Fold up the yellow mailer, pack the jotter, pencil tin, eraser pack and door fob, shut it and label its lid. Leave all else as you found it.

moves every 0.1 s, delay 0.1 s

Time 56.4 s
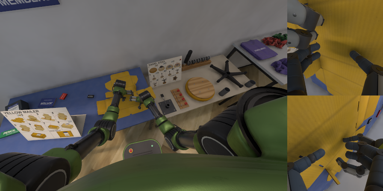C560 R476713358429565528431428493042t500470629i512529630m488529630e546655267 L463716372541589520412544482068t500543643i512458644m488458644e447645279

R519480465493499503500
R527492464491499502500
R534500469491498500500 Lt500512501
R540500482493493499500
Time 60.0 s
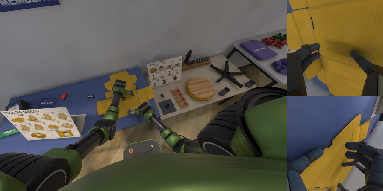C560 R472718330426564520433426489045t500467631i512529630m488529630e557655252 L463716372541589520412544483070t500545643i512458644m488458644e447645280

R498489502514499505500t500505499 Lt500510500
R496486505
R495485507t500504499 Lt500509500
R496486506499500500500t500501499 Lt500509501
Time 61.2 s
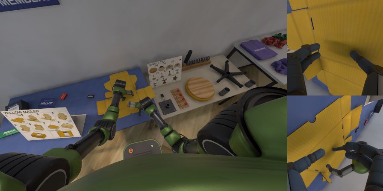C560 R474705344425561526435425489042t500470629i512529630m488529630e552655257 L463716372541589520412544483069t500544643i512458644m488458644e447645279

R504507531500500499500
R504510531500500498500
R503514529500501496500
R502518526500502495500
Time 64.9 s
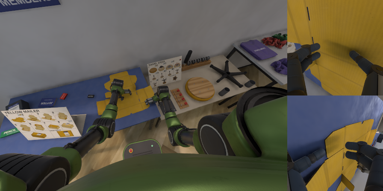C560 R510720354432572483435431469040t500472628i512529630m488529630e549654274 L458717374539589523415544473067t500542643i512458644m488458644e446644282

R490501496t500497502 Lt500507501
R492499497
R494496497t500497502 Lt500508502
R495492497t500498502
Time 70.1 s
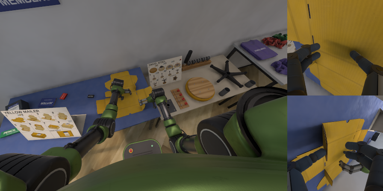C560 R499707349430571495436434461041t500472631i512529630m488529630e551655262 L458716375539589523414544473068t500543644i512458644m488458644e446644282

R535517506491501497500
R524529501487508496500t500499499
R513533499486514496500 Lt500506501
R505525498489512497500
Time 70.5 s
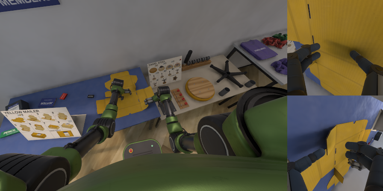C560 R509712351431572490434432469042t500470630i512529630m488529630e550655266 L458716375538589523414544473069t500544644i512458644m488458644e446644282

R502512499495507499500
hold
Lt500506500
hold
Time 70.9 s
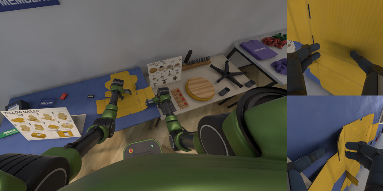C560 R511718350432572491429431483042t500470630i512529630m488529630e550655267 L458716375538589523414544473069t500544644i512458644m488458644e446644282

hold
hold
R491503497498506498500
R481506494496513497500
R474506493496519498500
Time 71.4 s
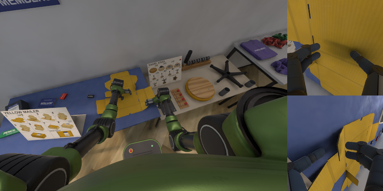C560 R509719349432573493428432487042t500470630i512529630m488529630e549655267 L458716375539589523414544473069t500544643i512458644m488458644e446644282

R472504494497522499500 Lt500505502
R472502495498522500500
R473501493499520500500
R479501486499514500500
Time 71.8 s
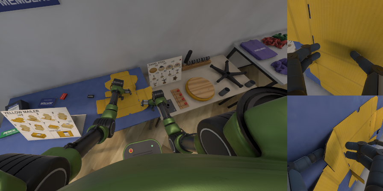C560 R499720348434574508426433508042t500470630i512529630m488529630e550655263 L458716375539589523414544473069t500544643i512458644m488458644e446644282

R486500482
R491500488500503500500
R492500499t500499500
R491500507
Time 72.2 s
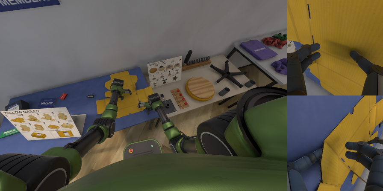C560 R494720343435575515427433516042t500470630i512529630m488529630e551656260 L458716375539589523414544473069t500544643i512458644m488458644e446644282

R491500509
R492501503
R495501494 Lt500505501
R497501488
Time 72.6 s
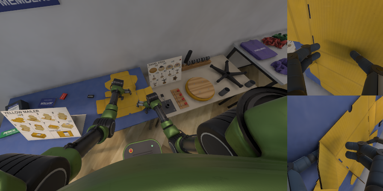C560 R492720345435575515427434516043t500469629i512529630m488529630e550655262 L458716375538589523414544473069t500544643i512458644m488458644e446644282

R496501487
R489501492t500501500
R482500499
R477498499501500501500
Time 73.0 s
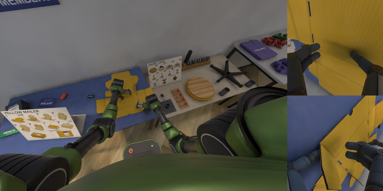C560 R489720342435575515427434516043t500469629i512529630m488529630e550656260 L458716375538589523414544473069t500543643i512458644m488458644e446644282

R477497497503500502500t500502501
R483498496
Rt500504501
Rt500505500
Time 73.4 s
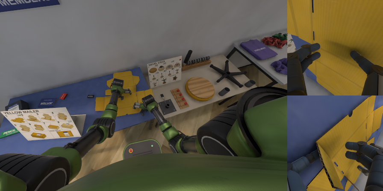C560 R484719340435574516427433514046t500467630i512529630m488529630e550655260 L458716375538589523414544474070t500544643i512458644m488458644e446644282

Rt500506500
Rt500507500 Lt500503501
R496498503501501502500 L503511496
R494494505502505502500t500507499 L503513496t500503502
R493489507504509503500t500507499 L503515496
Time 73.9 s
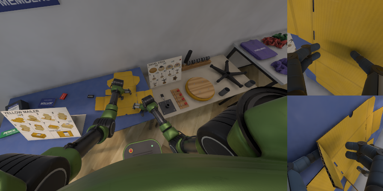C560 R484719340435574517428432515045t500467631i512529630m488529630e550655260 L457716375538589523414544474070t500544643i512458644m488458644e446643282

R492485509506506503500
R491484510508501503500t500509498
R491484512508497502500
R491484514508496502500t500511497
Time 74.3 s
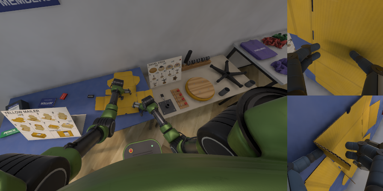C560 R483716342435571525430430516046t500466631i512529630m488529630e551656258 L457717376538590524414543474068t500542643i512458644m488458644e446643283

R490485517507497502500
R490487519507498502500t500512496
R489490521t500513496
R489493522 Lt500505501
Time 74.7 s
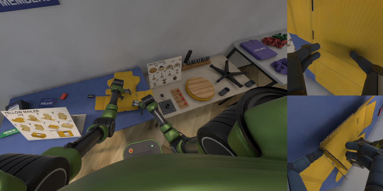C560 R482711347433569528430429508045t500467630i512529630m488529630e550656260 L457717376537590524414543474068t500543643i512458644m488458644e445643283

R489496522t500512497
R490498520
R491498515
Lt500504502
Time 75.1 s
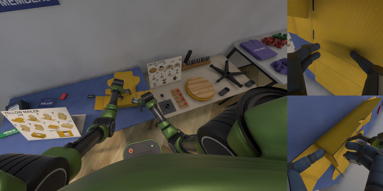C560 R481710352433569528430429507042t500471628i512529630m488529630e548655264 L457717376537590524413543474069t500544643i512458644m488458644e445643283

hold
R494498503t500510499
R501494497501498502500 Lt500503502
R513491489501495500500t500503500i500501500m500501500
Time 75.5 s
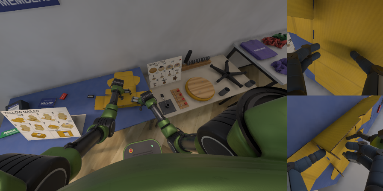C560 R480709354432568529431428506035t500477628i512529630m488529630e548655264 L457717376537590523413543474068t500543643i512458644m488458644e446643283

R518487480502493497500t500498501 Lt500505502
R516486474503491495500t500496501
R513487471503489493500t500493501i500502500m500502500 Lt500507502
R510488472504487491500t500493501i500501500m500501500
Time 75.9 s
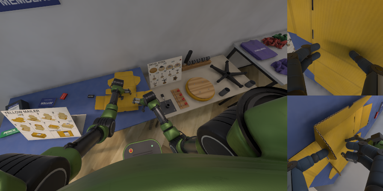C560 R485705348432569525428430500036t500477628i512530630m488530630e552656258 L457717376537590523414543474067t500542643i512458644m488458644e446643283

R507489475506482485500t500489505i500504504m500505504 L506514495
R505490479508477479500t500494502i500502501m500502501 Lt500507501
R501491485510474475500t500492506i500505506m500506506
R498493491512474474500t500495505i500504505m500505505
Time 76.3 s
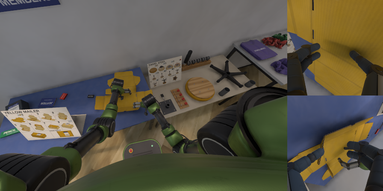C560 R488701338441579517420444479050t500467632i512533633m488533633e555655254 L457717376537590524414543474068t500543643i512458644m488458644e446643283

R495495496513475474500t500494507i500505507m500505507
R494497498514475474500i500503505m500503505 Lt500506502
R496503501517475475500t500497505i500503505m500503505
R499511503519474476500t500497505i500503505m500503505
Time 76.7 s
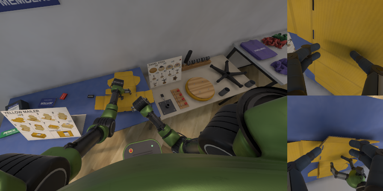C560 R487700335467593516420482442063t500459639i512539640m488540640e553655257 L457717376537590524414543474069t500543643i512458644m488458644e446643283

R501517504520474477500
R502517504520476479500
R501512503514483486500 Lt500507502
hold
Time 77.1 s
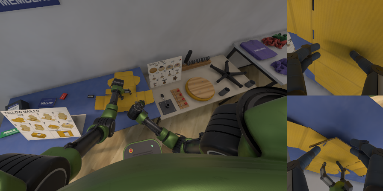C560 R488705337487594532442519421069t500457643i512542644m488542644e556655256 L457717376537590524414543474068t500543643i512458644m488458644e446643283

hold
hold
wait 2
R502501501
hold
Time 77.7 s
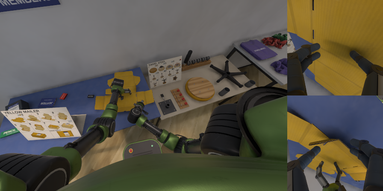C560 R488706337488593535446523419069t500457644i512542645m488542644e556655256 L457717376537590524414543474068t500543643i512458644m488458644e446643283

R502501501
hold
hold
hold
R498509500500501500500 Lt500507501
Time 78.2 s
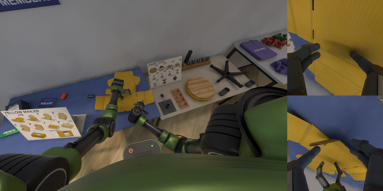C560 R488706338488593535446523419069t500457644i512542645m488542644e556655255 L457717376537590524414543474068t500543643i512458644m488458644e446643283

R495518501500502500500
R494523506500503500500
R495520511
R497509515496504502500
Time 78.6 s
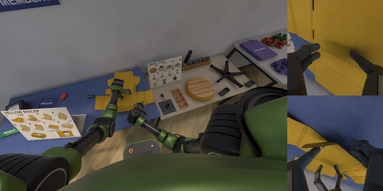C560 R486712339489593535444523421069t500457644i512542645m488542644e554655257 L457717376537590524414543474069t500544643i512458644m488458644e446643283

R499497517492506504500
R500489519489509506500
R500487520488512506500 Lt500507502
R500490520487515507500
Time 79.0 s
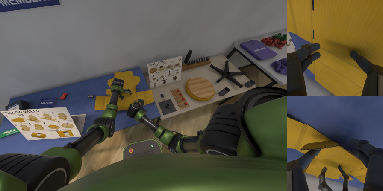C560 R486711344487595527437513424069t500457644i512542645m488543644e549655260 L457717376538590524414543474069t500544643i512458644m488458644e446643283

R501494518487518508500
R501497513490521508500m500498500
R502499507494523508500
R502501501497524507500m500497500
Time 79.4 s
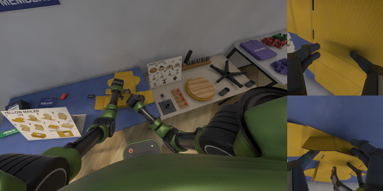C560 R486709349482597517421496439070t500457644i512542645m488544645e543655267 L457717376537590524414543474068t500543643i512458644m488458644e446643283

R502501498498525507500m500496500
R500501495499525506500
R500502494499525506500m500495499
R499502493499525507500m500495499
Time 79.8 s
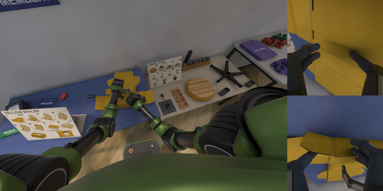C560 R486710348480596521406487469069t500457644i512542645m488543645e541654269 L457717376538590524414543474068t500543643i512458644m488458644e446643283

R499502492499525507500t500500499
R499502492499525507500 Lt500509501
R499502492499524506500
R500502495499517504500 Lt500510501
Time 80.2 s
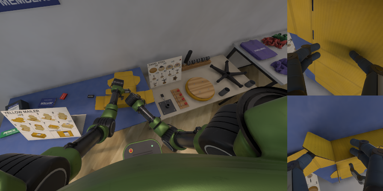C560 R486710345479594525402479497069t500456643i512542645m488542644e541654269 L458717376538589524414543474067t500542643i512458644m488458644e446643283

R500501498500509502500
R501501500
Rm500498500 Lt500511501
Rt500500501
R501501501500499499500m500499500
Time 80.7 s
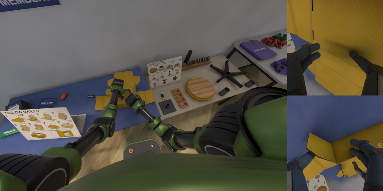C560 R485711344479594527403477504069t500456643i512542645m488541644e541654269 L458717376538589524414544474067t500542643i512458644m488458644e446643283

R502499505500487496500 Lt500511501
R502498509501474493500 Lt500512501
R503498511502465491500t500501500
R503498508502464492500i500497496m500498497
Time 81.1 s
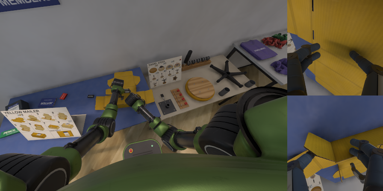C560 R486710346479595523403482485069t500456644i512542645m488540644e541654269 L458717376538589524414544474068t500543643i512458644m488458644e446643283

R502498494501471496500t500510499i500493499m500495499
R500498481500480503500t500520496i500487498m500488498
R497493478497496513500t500529491i500481497m500481496
R493487483495509522500t500527490i500481496m500481495 Lt500512501
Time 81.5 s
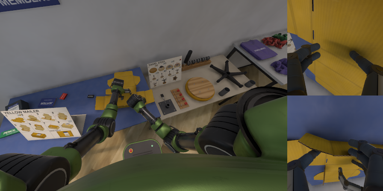C560 R486709344476596517412486454056t500463643i512536643m488536642e545655265 L458717375538589523414543474068t500543643i512458644m488458644e446643283

R489483487493519528500i500487496m500482494
R487484487493523530500t500515492i500494496m500487494
R483490485494525531500t500512489i500495491m500488488 Lt500511502
R481498482496525531500t500504493i500493492m500492493
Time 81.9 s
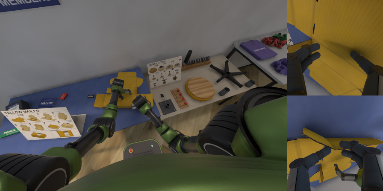C560 R482704339451586517415458469016t500485635i512517638m488519637e550656259 L457717375537590523414543473070t500544643i512458644m488458644e446643283

R479509482499526528500t500492497i500503495m500503496
R479516484500525524500t500482501i500514499m500514500 Lt500511502
R486515490500518515500t500482501i500516500m500516500
R493508496
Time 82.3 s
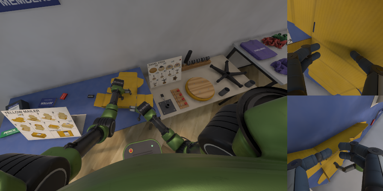C560 R474706332432564536431427498026t500478629i512521631m488521631e560655250 L458716375538590523414543472069t500544643i512458644m488458644e446643284

hold
Lt500510501
hold
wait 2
R499501502
